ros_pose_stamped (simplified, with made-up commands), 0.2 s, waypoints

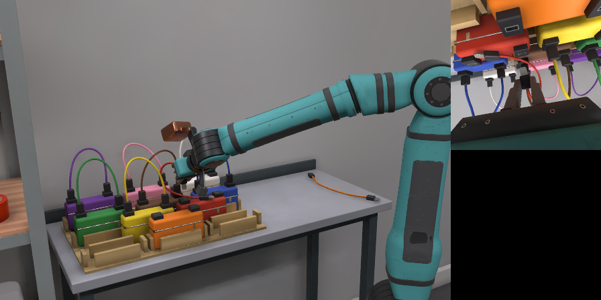R 626 218 170, 77 -25 -59, 29 96 -2, 19. Base. Camera -441 1145 645, 67 -69 -27, -72 -69 -3
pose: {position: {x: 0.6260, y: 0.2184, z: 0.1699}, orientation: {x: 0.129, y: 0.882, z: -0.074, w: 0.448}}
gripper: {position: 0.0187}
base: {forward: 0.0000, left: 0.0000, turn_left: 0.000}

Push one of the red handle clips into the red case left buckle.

pose: {position: {x: 0.6187, y: 0.2244, z: 0.1500}, orientation: {x: 0.139, y: 0.850, z: -0.083, w: 0.501}}
gripper: {position: 0.0000}
base: {forward: -0.0001, left: -0.0001, turn_left: 0.000}
